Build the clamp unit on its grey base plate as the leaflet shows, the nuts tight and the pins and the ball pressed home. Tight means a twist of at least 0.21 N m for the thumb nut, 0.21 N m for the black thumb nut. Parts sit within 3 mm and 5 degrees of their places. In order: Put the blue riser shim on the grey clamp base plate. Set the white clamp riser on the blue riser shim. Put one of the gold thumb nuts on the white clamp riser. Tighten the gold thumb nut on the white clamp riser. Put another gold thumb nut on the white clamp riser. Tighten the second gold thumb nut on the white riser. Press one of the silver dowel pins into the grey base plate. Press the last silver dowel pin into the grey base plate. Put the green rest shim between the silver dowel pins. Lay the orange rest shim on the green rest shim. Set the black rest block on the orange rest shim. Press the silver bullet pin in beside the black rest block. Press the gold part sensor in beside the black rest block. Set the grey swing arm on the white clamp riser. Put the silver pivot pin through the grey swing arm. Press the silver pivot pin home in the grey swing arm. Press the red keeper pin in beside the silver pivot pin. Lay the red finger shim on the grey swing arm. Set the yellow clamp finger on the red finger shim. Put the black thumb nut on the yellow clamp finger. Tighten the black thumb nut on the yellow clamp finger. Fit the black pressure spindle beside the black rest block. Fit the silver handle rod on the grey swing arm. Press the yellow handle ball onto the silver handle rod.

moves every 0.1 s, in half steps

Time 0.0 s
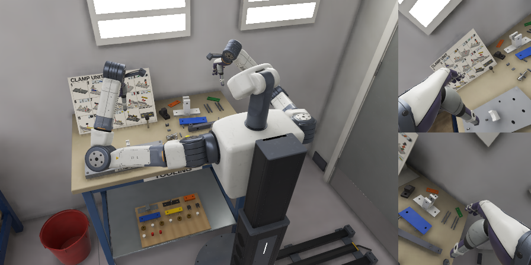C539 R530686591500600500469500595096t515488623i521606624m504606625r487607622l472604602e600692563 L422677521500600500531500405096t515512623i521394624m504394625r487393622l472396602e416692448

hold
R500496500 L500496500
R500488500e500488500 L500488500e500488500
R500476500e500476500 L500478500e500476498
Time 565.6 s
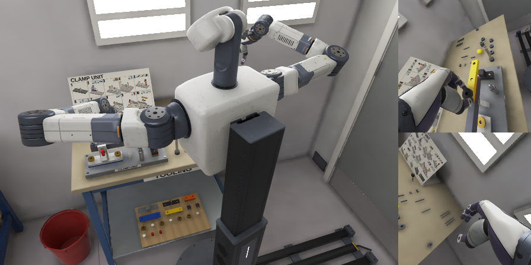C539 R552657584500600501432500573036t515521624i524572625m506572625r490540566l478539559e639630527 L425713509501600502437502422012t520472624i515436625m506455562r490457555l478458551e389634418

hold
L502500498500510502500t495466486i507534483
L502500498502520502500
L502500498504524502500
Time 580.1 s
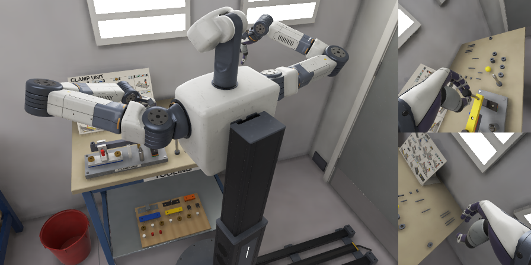C539 R552657584500600501432500573036t515521624i524572625m506572625r490540566l478539559e639630528 L451697516503600503455504411013t515467624i523438625m506440625r490457556l478458551e391617433

hold
hold
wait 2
L500500500498500502500
hold
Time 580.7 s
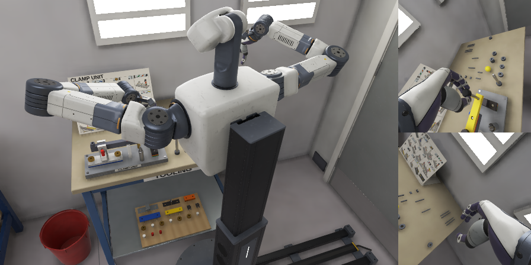C539 R552657584500600501432500573036t515521624i524572625m506572625r490540566l478539559e639630528 L451697516503600503455504411013t515467624i523438625m506440625r490457556l478458551e391617434

hold
hold
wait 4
L500504500
L500508500
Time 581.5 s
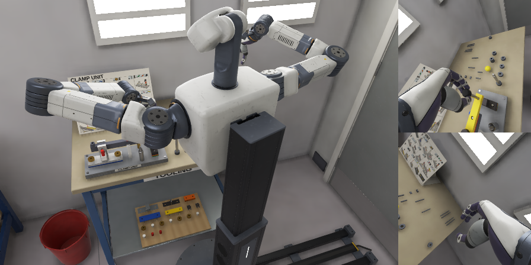C539 R552657584500600501432500573036t515521624i524572625m506572625r490540566l478539559e639630528 L451697516502600503455503411013t515467624i523438625m506440625r490457556l478458551e391617434

L500512500
L500512500500500502500
L500512500
L500512500
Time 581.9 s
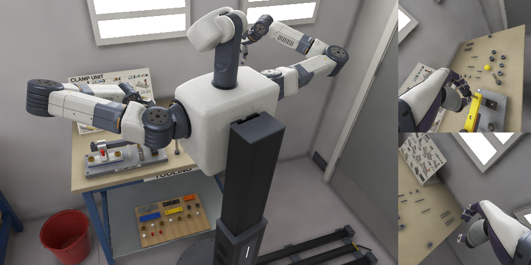C539 R552657584500600501432500573036t515521624i524572625m506572625r490540566l478539559e639630528 L451700516502600502455503411013t515467624i523438625m506440625r490457556l478458551e391619435

L500512500
L500510500
L500510500
L500512500
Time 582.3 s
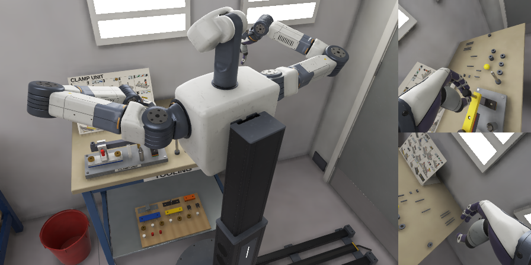C539 R552657584500600501432500573036t515521624i524572625m506572625r490540566l478539559e639630528 L451702516502600502455503411013t515467624i523438625m506440625r490457556l478458551e391620435

L500512500
L500512500
L500512500
L500512500
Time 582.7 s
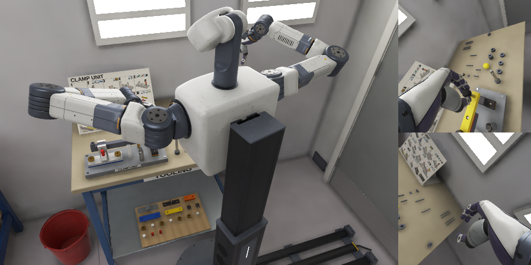C539 R552657584500600501432500573036t515521624i524572625m506572625r490540566l478539559e639630528 L451704516501600502455503411013t515467624i523438625m506440625r490457556l478458551e391622436

L500512500
L500512500
L500512500
L500512500
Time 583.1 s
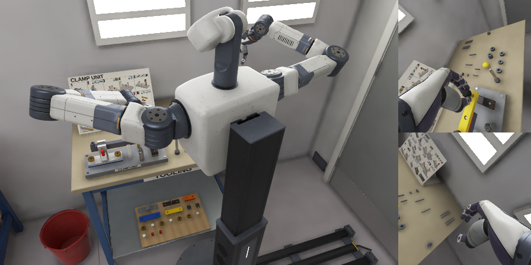C539 R552657584500600501432500573036t515521624i524572625m506572625r490540566l478539559e639630528 L451707516502600502455503411013t515467624i523438625m506440625r490457556l478458551e391624436

L500512500
L500510500t501481493
L500510500
L500512500
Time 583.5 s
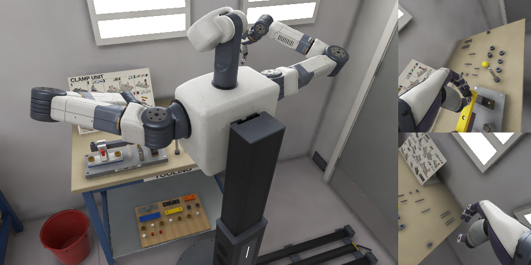C539 R552657584500600501432500573036t515521624i524572625m506572625r490540566l478539559e639630528 L451710516502600502455503411013t514467624i523438625m506440625r490457556l478458551e391626437

L500512500e501502506
L500512500
L500512500
L500512500
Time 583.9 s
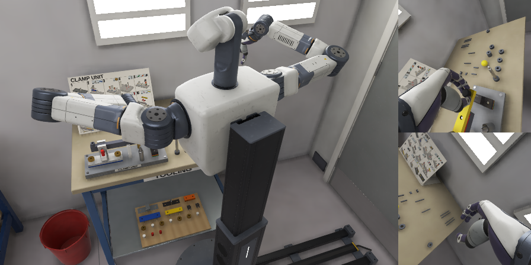C539 R552657584500600501432500573036t515521624i524572625m506572625r490540566l478539559e639630528 L451712516501600502455503411013t514467624i523439625m506440625r490457556l478458551e391627438

L500512500
L500512500
hold
L500498500
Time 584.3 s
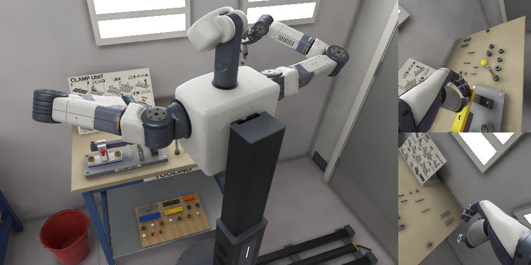C539 R552657584500600501432500573036t515521624i524572625m506572625r490540566l478539559e639630528 L451714516501600502455503411013t514467624i523439625m506440625r490457556l478458551e391628438

L498498500
hold
hold
hold
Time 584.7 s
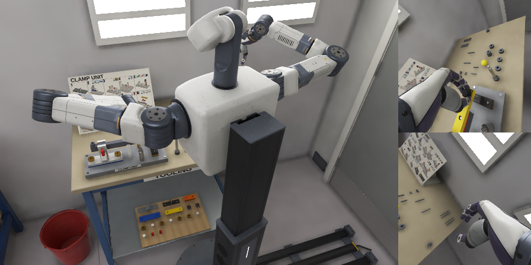C539 R552657584500600501432500573036t515521624i524572625m506572625r490540566l478539559e639630528 L451713516501600502455503411013t514467624i523439625m506440625r490457556l478458551e391628438

hold
hold
Lt503480493
L500506500
L500512500
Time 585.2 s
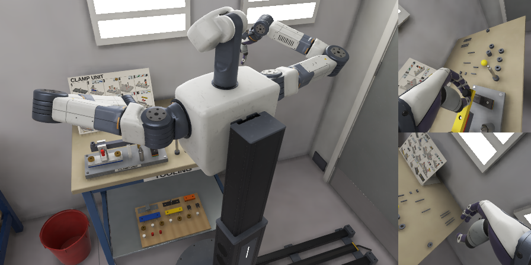C539 R552657584500600501432500573036t515521624i524572625m506572625r490540566l478539559e639630528 L451713516501600502455503411013t514467624i523439625m506440625r490457556l478458551e391628438

L500516500
L498518500
hold
Lt504478492i499512496m500509495
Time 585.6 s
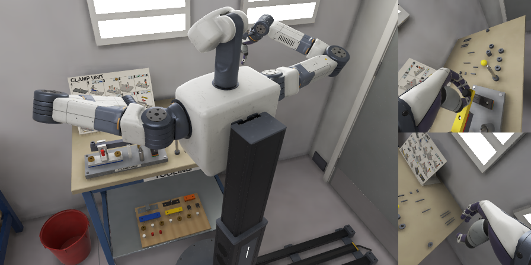C539 R553657584500600501432499573036t515521624i524572625m506572625r490540566l478539559e639630528 L451714516501600503455503411013t513467623i523439625m506440625r490457556l478458551e391628438

hold
hold
L498518500
L498520500t506468485i496518493m500515493
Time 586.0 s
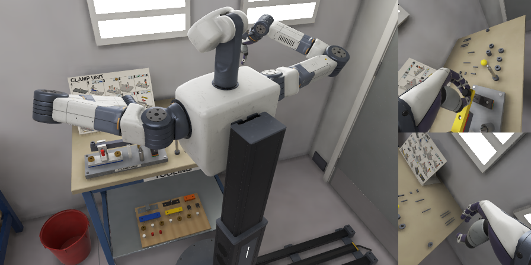C539 R553657584500600501432499573036t515521624i524572625m506572625r490540566l478539559e639630527 L451714516501600502455503411012t514466623i525439625m506439624r490457556l478458551e391628439

L498522500t506463481i496520492m499517492
L498524500m499517491
Lt506463480
L498524502498500498500
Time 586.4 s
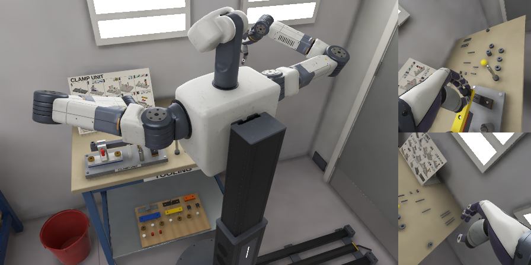C539 R553657584500600501432499573036t515521624i524572625m506572625r490540566l478539559e639630528 L451714516501600503455503411010t514465623i525439625m505441624r490457556l478458551e391629438

hold
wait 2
L498526500
L498530500
hold
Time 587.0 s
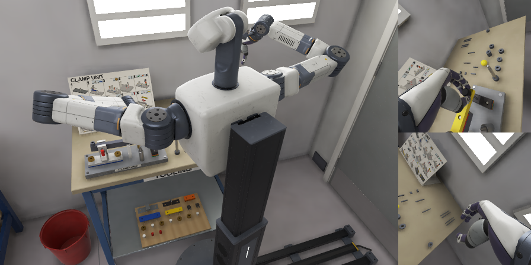C539 R553657584500600501432499573036t515521624i524572625m506572625r490540566l478539559e639630528 L451714516502600503455503411010t514465623i525439625m505441624r490457556l478458551e391629438

hold
hold
L494516503498500500500
L489504505
L489502505500500500500
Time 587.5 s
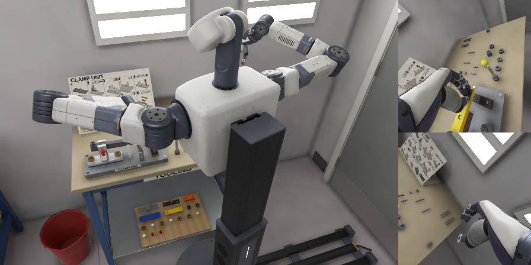C539 R553657584500600501432500573036t515521624i524572625m506572625r490540566l478539559e639630527 L450714516502600502455503411010t514465623i526439625m505441624r490457556l478458551e391628438

hold
hold
hold
hold
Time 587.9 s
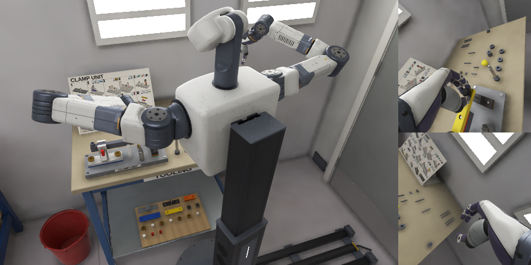C539 R553657584500600501432500573036t515521624i524572625m506572625r490540566l478539559e639630528 L450713517503600503455504411010t514465623i526439625m505441624r490457556l478458551e391628438

hold
hold
L494502501500500500500
hold
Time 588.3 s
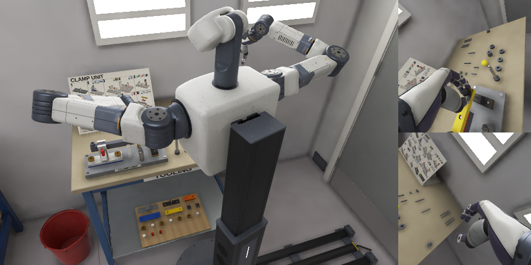C539 R553657584500600501432500573036t515521624i524572625m506572625r490540566l478539559e639630528 L450713517503600503455504411010t514465623i526439625m505441624r490457556l478458551e391628437

L494502501500500500500
hold
L494502501
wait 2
L496502500500500500500t503481492i497511496m500508496
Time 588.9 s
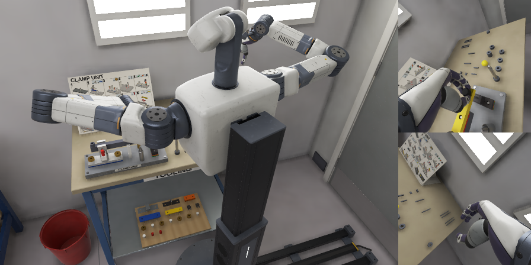C539 R553657584500600501432500573036t515521624i524572625m506572625r490540566l478539559e639630528 L450713517504600503455504411010t514465623i526439625m505441624r490457556l478458551e391628437

L498502500t500501500i500501500m500501500
L500500500t500502500i500498500m500498500
L500498500t500504500i500496500m500496500
L500496500t500506500i499494500m500493500r500501502l500501501
